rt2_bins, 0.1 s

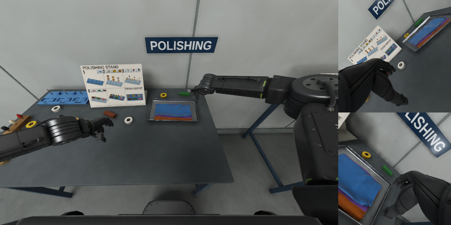R 652 -160 177, 4 0 -100, 100 -3 4, 67, tips 12 -1 105, 18 79 106, 3 79 106, -11 80 102, -23 80 90. L 412 283 182, 3 0 -100, -100 3 -3, 68, tips 12 1 105, 18 -80 106, 4 -80 106, -11 -80 102, -22 -78 90. Base. Head 0 48. Camera 132 1 629, 67 0 -74, 0 -100 0

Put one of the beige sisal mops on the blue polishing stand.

0 129 128 129 128 129 128 42 128 128 128 128 128 128 128 128 128 128 128 128 128 128 128 125 130 129 128 128 128 40 128 128 128 128 128 128 128 128 128 128 128 128 128 128 128 128 128 128 128 128
